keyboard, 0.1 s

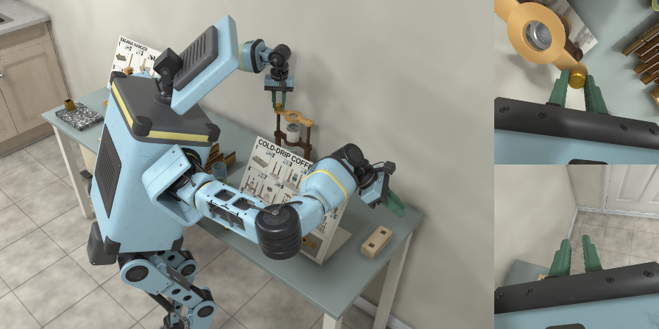R 393 856 894, 73 64 -25, -33 0 -95, 19. L 102 915 1565, 0 100 0, -99 0 14, 25. Base. Camera 1207, -2 61 79, 100 3 0

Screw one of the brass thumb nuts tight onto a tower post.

L> e12 x24
